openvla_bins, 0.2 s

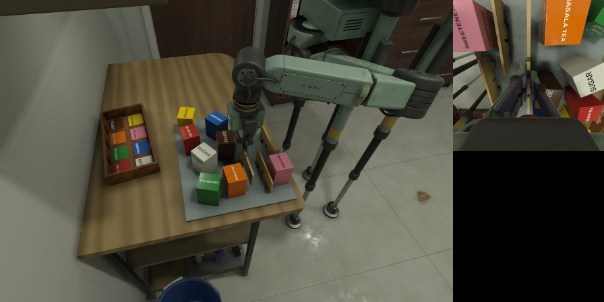R 47 -12 709, 0 66 75, -97 16 -15, 4. Base. Camera 1410, 1 -66 -75

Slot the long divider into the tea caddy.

128 109 106 128 128 128 1 128 128 128
